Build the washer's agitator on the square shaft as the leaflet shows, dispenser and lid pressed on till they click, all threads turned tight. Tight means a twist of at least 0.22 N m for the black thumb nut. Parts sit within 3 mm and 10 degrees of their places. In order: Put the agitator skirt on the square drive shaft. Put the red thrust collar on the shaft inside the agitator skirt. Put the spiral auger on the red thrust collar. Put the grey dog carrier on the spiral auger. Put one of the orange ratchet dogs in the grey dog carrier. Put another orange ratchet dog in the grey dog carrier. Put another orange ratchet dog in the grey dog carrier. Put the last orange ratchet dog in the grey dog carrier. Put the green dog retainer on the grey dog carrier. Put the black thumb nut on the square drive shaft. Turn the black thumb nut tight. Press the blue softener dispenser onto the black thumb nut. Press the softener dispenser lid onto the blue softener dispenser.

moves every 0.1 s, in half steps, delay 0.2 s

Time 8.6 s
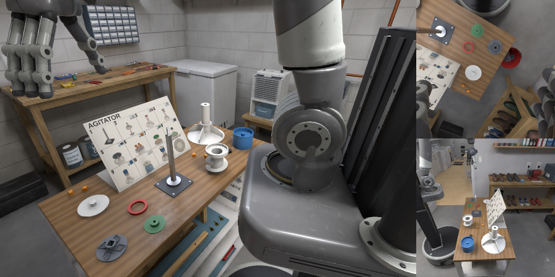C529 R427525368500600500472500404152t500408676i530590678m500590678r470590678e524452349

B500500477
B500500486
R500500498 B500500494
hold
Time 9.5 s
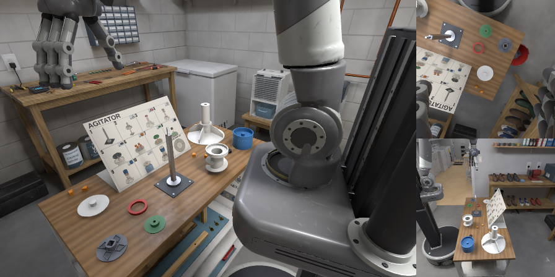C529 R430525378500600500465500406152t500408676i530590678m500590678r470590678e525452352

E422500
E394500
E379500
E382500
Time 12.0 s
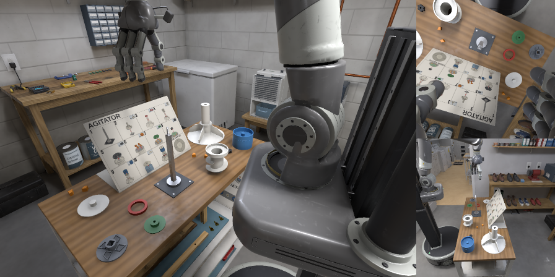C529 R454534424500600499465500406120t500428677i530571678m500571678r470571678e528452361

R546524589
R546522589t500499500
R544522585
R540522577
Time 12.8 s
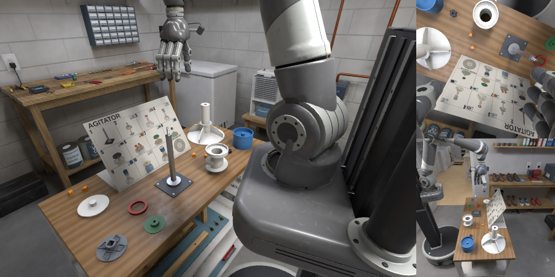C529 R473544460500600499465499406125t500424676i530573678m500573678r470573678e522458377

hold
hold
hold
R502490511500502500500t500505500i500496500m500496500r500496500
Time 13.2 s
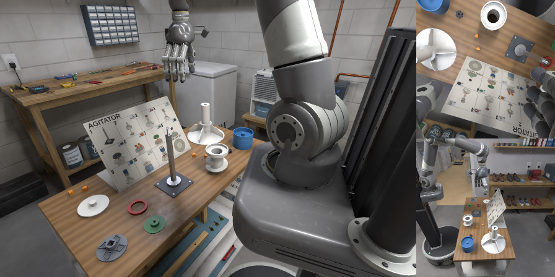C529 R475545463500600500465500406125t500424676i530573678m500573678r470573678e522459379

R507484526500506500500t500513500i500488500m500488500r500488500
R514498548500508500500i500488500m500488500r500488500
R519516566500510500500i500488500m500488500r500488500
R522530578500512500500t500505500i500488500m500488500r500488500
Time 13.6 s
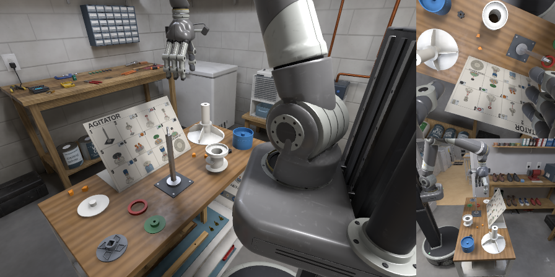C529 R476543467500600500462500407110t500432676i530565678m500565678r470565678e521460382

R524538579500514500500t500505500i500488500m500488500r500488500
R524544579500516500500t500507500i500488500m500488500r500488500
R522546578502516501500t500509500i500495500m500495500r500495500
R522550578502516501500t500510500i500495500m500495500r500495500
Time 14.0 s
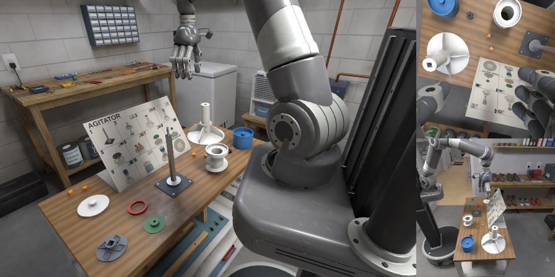C529 R480549482500600499455499411092t500438676i530552678m500552678r470552678e518467392

R522552575502516501500t500510500i500496500m500496500r500496500
R521556572502518501500t500501500i500499500m500499500r500499500
R522558571502518501500t500507500i500495500m500495500r500495500
R521560569502516501500t500503500i500498500m500498500r500498500
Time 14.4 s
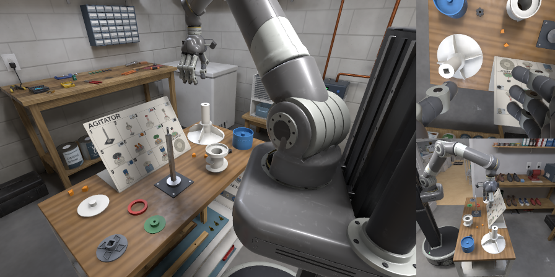C529 R486560499500600498444499417074t500448676i530545678m500545678r470545678e516479407

R519562568502516501500t500505500
R518564563502516501500t500505500i500498500m500498500r500498500
R517566557502516501500t500513498i500493499m500493499r500493499
R513562545502514501500t500502500i500501500m500501500r500501500
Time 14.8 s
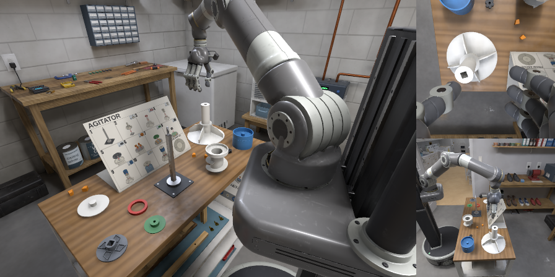C529 R490573515500600498433498426067t500452676i530542678m500542678r470542678e516495421

R509556533502512501500
R504544519502510501500i500504500m500504500r500504500
R502534511502510501500
R501518506
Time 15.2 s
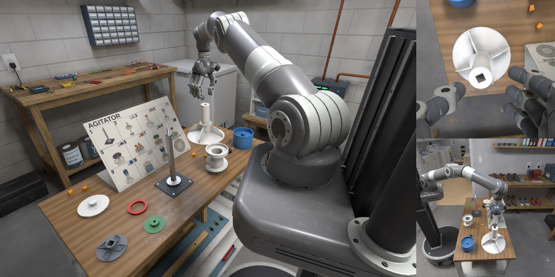C529 R494589525499600498425498434062t500457676i530542678m500542678r470542678e518514431

hold
hold
hold
hold
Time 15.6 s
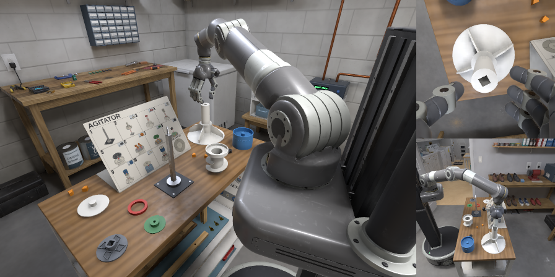C529 R494592526499600498423498437064t500456676i530543678m500543678r470543678e518515432

R500512500
R502526501
R502532501
R500532500
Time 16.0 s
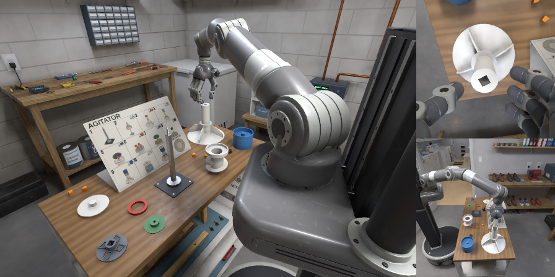C529 R494593526498600498423498437064t500456676i530543678m500543678r470543678e518515432

R500532500
R500532500t500504500i500496500m500496500r500496500
R500526500t500512500i500488500m500488500r500488500
R500520500t500512500
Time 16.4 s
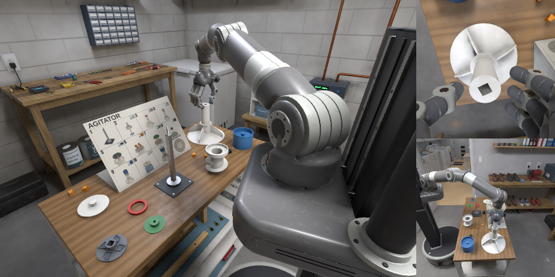C529 R494601526499600498423498437063t500456676i530543678m500543678r470543678e518518433

R500510500t500512500i500488500m500488500r500488500
Rt500503499i500499500m500499500r500499500
Rt500511496i500497499m500495498r500497499
R497502498t500522492i500493497m500489496r500493497
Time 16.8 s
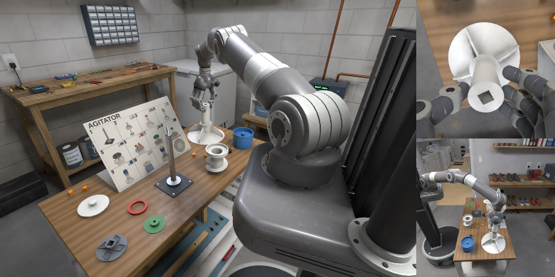C529 R494605527499600498423498437044t500466676i530529678m500533678r470529678e518519433

Rt500526491i500490497m500485496r500490497
Rt500522492m500483496
Rt500522492i500492499m500476495r500492499
Rt500522492i500493499m500473494
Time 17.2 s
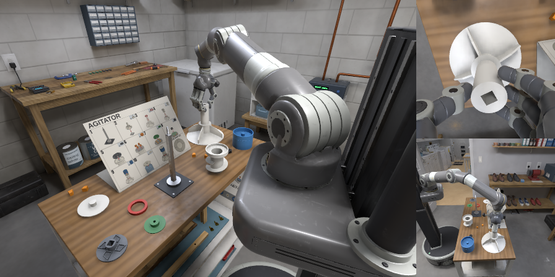C529 R494605526498600498423497437042t500472674i530523675m500537678r470522675e517519433

Rm500472494r500495499
R502498501r500497500
Rt500521493i500497499m500474494r500499500
R502496501t500518494i500498499m500477495r500501500
R502476501t500517494m500480496
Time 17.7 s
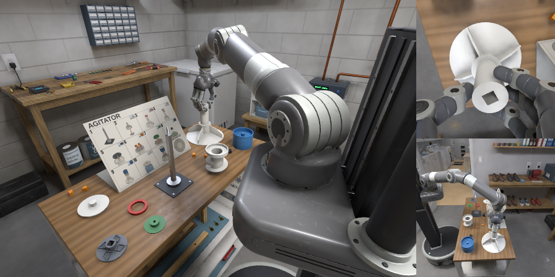C529 R494605526498600498423497437041t500472675i530519675m500537678r470518675e518519433

R501450498t500516495i500499500r500501500
R501424496503502499500t500514495i500499500m500476494r500501500
R502412489501504498500t500513496i500499500
R506410477500504500500t500512496m500477495
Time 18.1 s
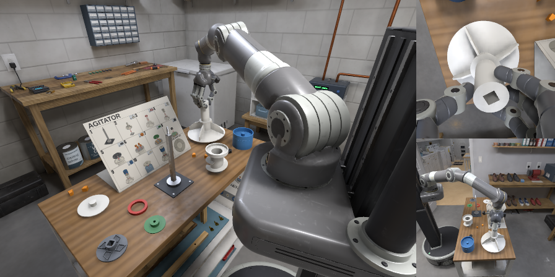C529 R494596526498600499422498437042t500473675i530520676m500538679r470519675e518514431

R510416461500504500500m500478495
R512418446498506499500r500501500e496410449
R510420435498506499500t500511496i500500499
R508426428498506499500t500511497
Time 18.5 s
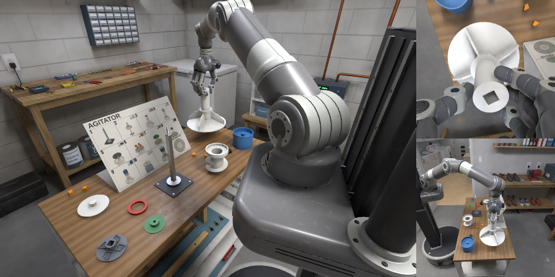C529 R496577518498600500420498440042t500472675i530520676m500537679r470520675e518496423

R506428422498506499500
R504432418498506499500t500513496m500478494
R500436413497508501500
R496440413497508501500
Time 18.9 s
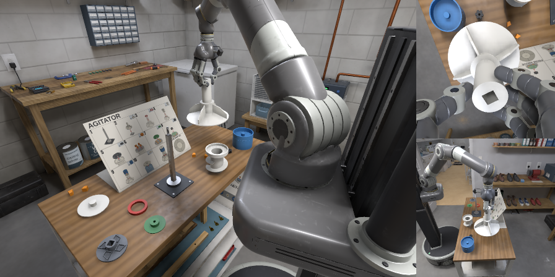C529 R497562502498600500417499444042t500471675i530520675m500537679r470520675e519476406

R493442413497506498500
R488444410497506498500
R484448410498508499500
R479450409498508499500
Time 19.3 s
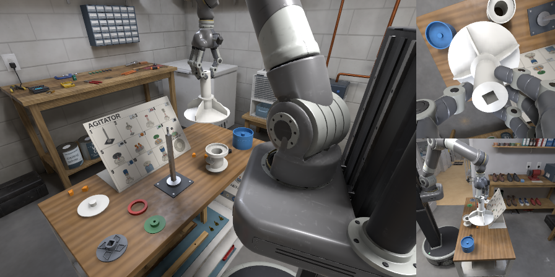C529 R495549482498600500414498449042t500471675i530520675m500537679r470520675e523463388

R474452410496508499500
R469456409496508499500
R465458412498508499500
R461460411498506499500
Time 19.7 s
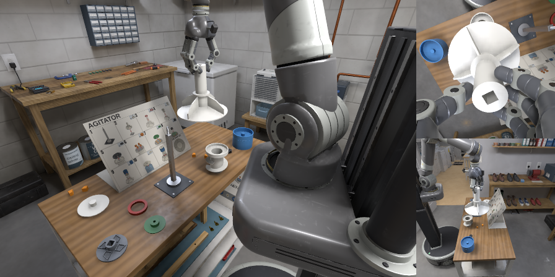C529 R490540462498600500411498454042t500471675i530520675m500537679r470520675e528455372

R454464411497506501500
R450472413497506501500
R446476415498506499500t500514496i500499501m500477495r500499501
R441482419498506499500
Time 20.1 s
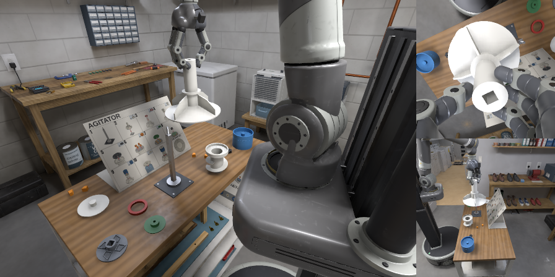C529 R480532442498600500409498458042t500471675i530520675m500537679r470520675e534451360

R439492425497506501500
R445504439497506501500t500513497m500482496
R455514453t500511497i500501500m500483496r500501500
R471522468500504500500t500510497i500502500m500484496r500502500
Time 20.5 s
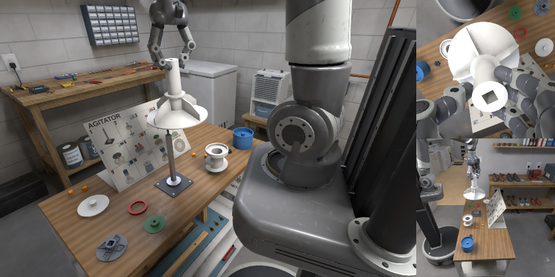C529 R467531426498600499407498463042t500471676i530520676m500536679r470519676e536450355

R484526484499504502500t500508497m500485496r500503500
R494516494499502502500t500507498i500502500
Rm500483495
R500496500t500509497m500482495
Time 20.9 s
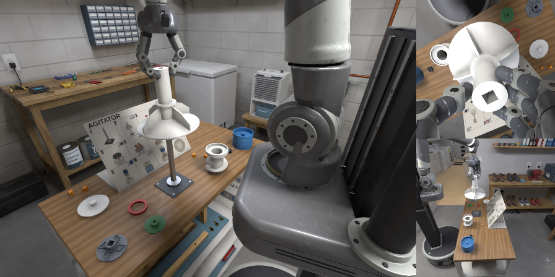C529 R463536422498600499406498465043t500470676i530522676m500536679r470522676e534450355

Rt500511497i500499500m500481495r500499500
R500496500t500513496i500498500r500498500
R498496499499500502500t500514496m500481495
hold
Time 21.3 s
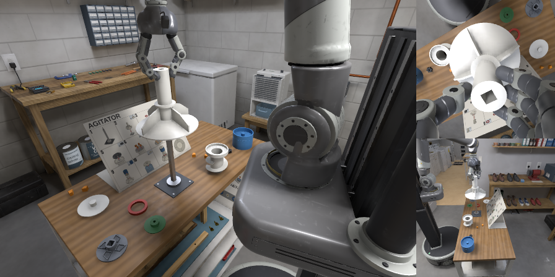C529 R463536422498600499406498465042t500470676i530521676m500535679r470522676e534450355

R500504500499500502500t500513496
R500516500t500512497m500483496
R501524498t500511497
R501524498r500501500
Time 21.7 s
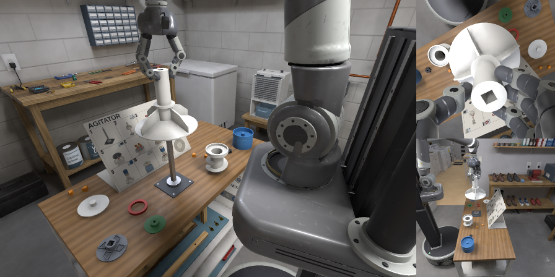C529 R462538421497600498406496465042t500470676i530521676m500535679r470521676e534450355

R501524498t500510497i500501500
R500524500m500482495
R500524500
R500520500
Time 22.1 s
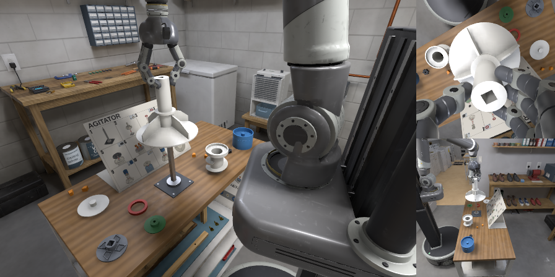C529 R462543421497600498406496465042t500470676i530521676m500536679r470521676e533450356

hold
R501500498
hold
hold
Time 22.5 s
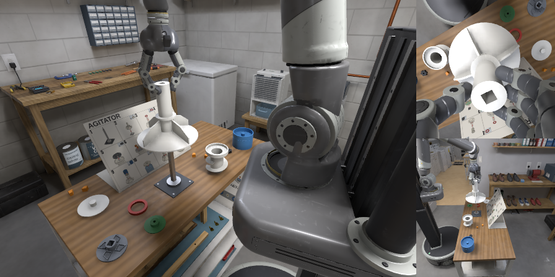C529 R462547421497600498406496465042t500470676i530522676m500535679r470521676e532451356

R500514500
R500536500
R500556500
R500570500
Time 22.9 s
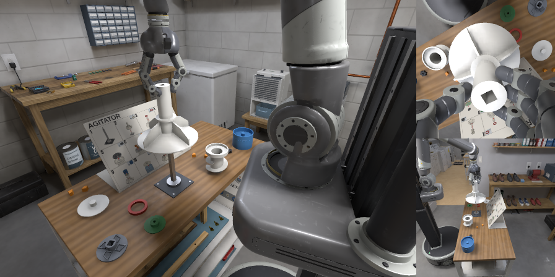C529 R462550421497600498406496465042t500470676i530522676m500535679r470521676e532451357

R500580500
R500584500
R500586500
R500586500t500511497i500499500m500481495
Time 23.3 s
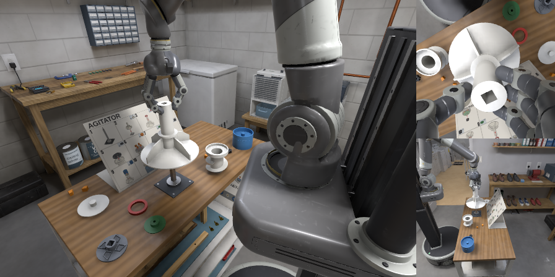C529 R462569421497600498406497465042t500470676i530522676m500535679r470521676e526453362

R500584500r500499500
R500580500
R500570500
R500558500
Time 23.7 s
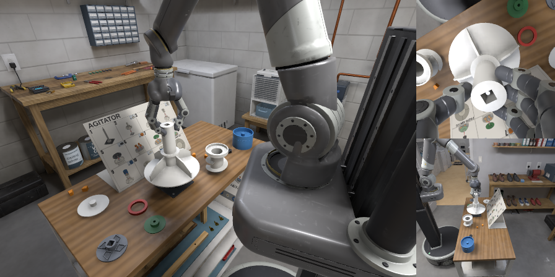C529 R462589421498600498406497465042t500470676i530521676m500535679r470521676e517457368

R500542500
R500528500
R500512500
hold
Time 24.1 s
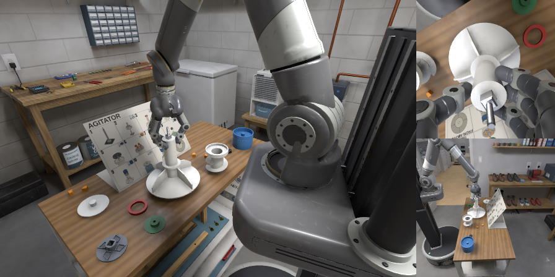C529 R462600421497600498406497465042t500470676i530521676m500535679r470521676e512460373

hold
R500502500t500510498i500501500m500483496r500502500
Rt500501502i500516505m500493500r500515504
Rt500476507i500550506m500513504r500548506
Rt500452504i500581492m500541503r500580493
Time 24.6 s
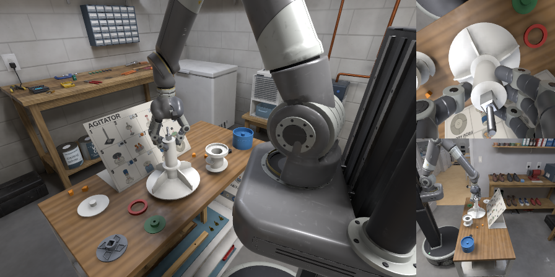C529 R462600421497600498406496465042t500470676i530521676m500535679r470521676e512460373

Rt500444497i500581477m500549499r500582477
Rt500458493
Rt500478494m500520495r500523486
Rt500490497i500508493m500509497r500510492
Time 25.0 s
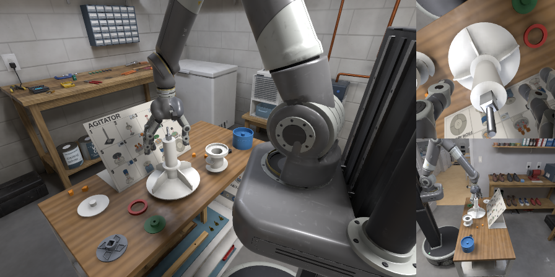C529 R462600421497600498406496465118t500430682i530600674m500571683r470598674e512460373

Rt500496498i500504496r500505496
Rt500502499m500497499
R500488500t500511499m500489500
R501478498t500511500m500488500
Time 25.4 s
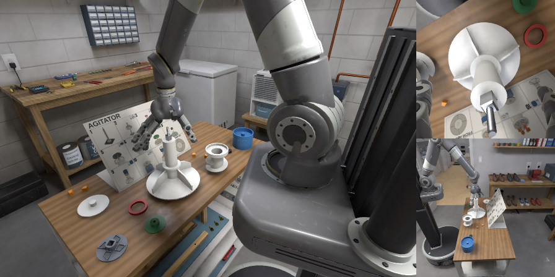C529 R462600421497600498406496465152t500408677i530622660m500590678r470623658e512460373

R505478489500502500500t500510499m500489499
R506484480t500508499m500489499
R506490470504502501500t500507500m500489500
R507500461506504502500t500506500m500487500
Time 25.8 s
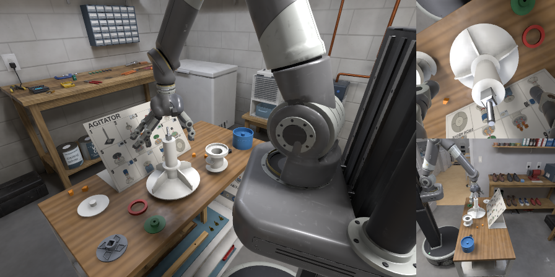C529 R463596420497600498406496466130t500421676i530620661m500574678r470625657e515458370

R505508453506504502500t500507500m500487500
R501516448506504502500t500508499m500488500
R498522446506506502500t500508499m500489500
R494526448506506502500t500508499m500495500
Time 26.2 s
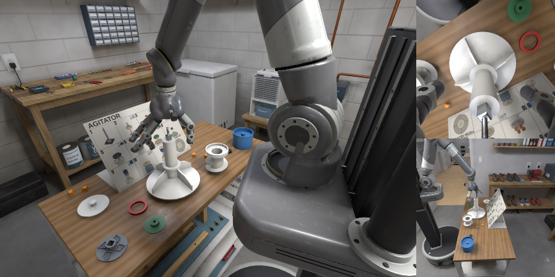C529 R464596412496600502405496468109t500428676i530620661m500561678r470625657e518456365

R487530451508504503500t500509500m500495500
R481534453508506503500t500510500
R476536457508506503500t500510500
R474538463508506503500t500501500m500495500r500499501
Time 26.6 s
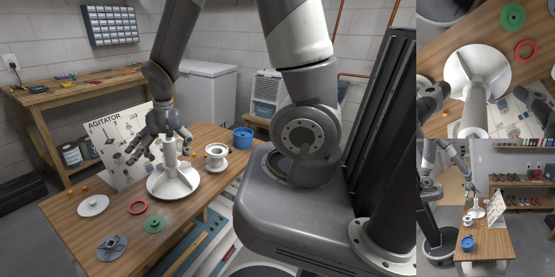C529 R462602401494600508404497472091t500438676i530620661m500551678r470625657e516455360

R471538468509506501500t500508500i500501499m500481498r500495505
R466540472509506501500t500501500i500504496m500499500r500500501
R461542476509506504500t500504500i500503497m500506500r500501499
R458542479509506504500i500503497m500510501
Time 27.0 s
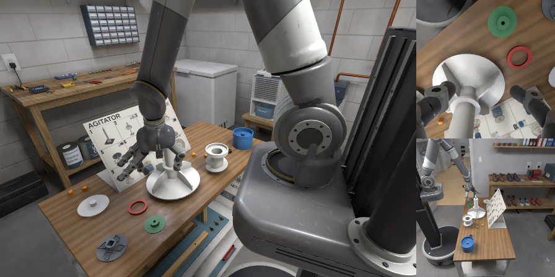C529 R455611392494599515403497478070t500446676i530619662m500539677r470623659e503460354

R458542484509506501500r500502498
R456544490509506501500i500506494
R456544494508506503500
R457542495508504503500
